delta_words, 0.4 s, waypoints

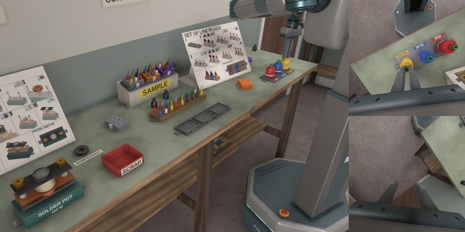R 956 452 1979, 0 100 0, -100 0 1, 62. L 653 561 1616, 0 100 0, -88 0 -48, 14. Base. Camera 651, 0 52 86, 100 0 0

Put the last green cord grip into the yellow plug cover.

R right 0 L down 1 tipaway 0 open 14 B500500500
